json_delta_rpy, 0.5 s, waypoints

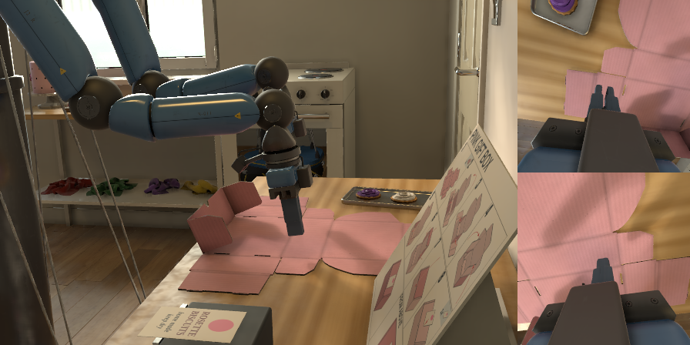R 598 -126 48, 15 0 -99, 1 -100 0, 0. L 550 124 90, 19 0 -98, 1 -100 0, 8. Base. Camera 807 -1195 435, -24 94 -25, 97 24 -4

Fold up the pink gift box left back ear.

{"right": {"position": {"x": 12.5, "y": 0.4, "z": -42.6}, "rotation": {"roll": 0.0, "pitch": 0.5, "yaw": 0.1}}, "left": {"position": {"x": 55.0, "y": 27.2, "z": -44.9}, "rotation": {"roll": -0.2, "pitch": 2.6, "yaw": -0.1}, "grip": 0.04}, "base": {"forward": 0.2, "left": 0.0, "turn_left": 0.0}}
